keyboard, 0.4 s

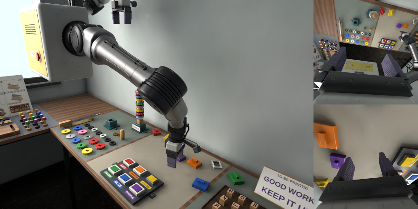R 92 526 751, 0 100 0, -47 0 -88, 65. L -185 -55 1132, 0 100 0, 69 0 -73, 94. Base. Camera 583, 1 34 94, 100 -2 0

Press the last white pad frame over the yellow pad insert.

R> d96 f1 w18 q12
